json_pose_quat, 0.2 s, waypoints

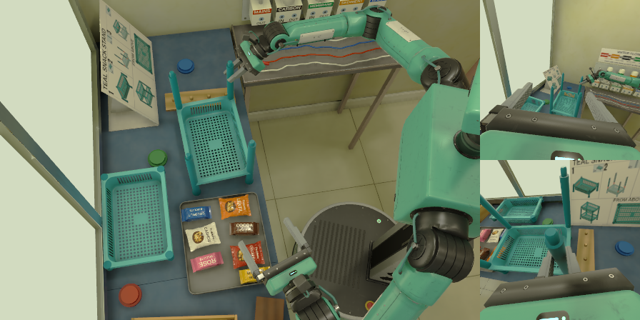R 712 -288 239, 63 50 -60, 62 -78 0, 23. L 476 312 501, 68 -73 -7, -73 -67 -8, 110. Base. Camera 498 582 1433, 8 -42 -90, -97 -24 3
{"right": {"position": [0.712, -0.288, 0.239], "rotation": [0.148, -0.845, -0.293, -0.422], "gripper": 0.023}, "left": {"position": [0.476, 0.312, 0.501], "rotation": [0.248, 0.659, -0.319, 0.635], "gripper": 0.110}, "base": [0.000, 0.000, 0.000]}

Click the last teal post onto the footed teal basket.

{"right": {"position": [0.712, -0.288, 0.238], "rotation": [0.146, -0.846, -0.294, -0.420], "gripper": 0.000}, "left": {"position": [0.478, 0.312, 0.498], "rotation": [0.249, 0.660, -0.320, 0.632], "gripper": 0.070}}
